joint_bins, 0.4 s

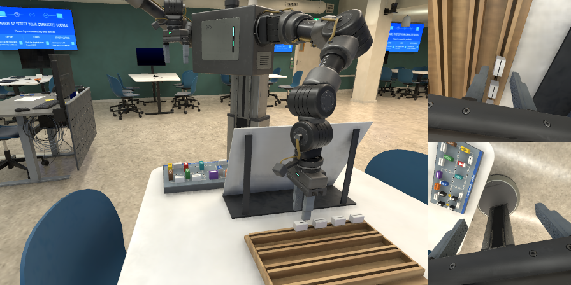R joints 119 15 -80 143 -76 31 -135, 300 -99 455, 0 0 -100, 0 -100 0, 110. L joints 81 58 -124 71 -49 8 -110, 473 576 92, 0 0 -100, -60 -80 0, 36. Torso joints 830. Base. Camera 1064 794 479, -71 -63 -32, -66 75 0

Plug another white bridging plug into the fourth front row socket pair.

129 127 129 129 128 128 130 255 127 129 128 129 129 128 128 83 128 128 128 128
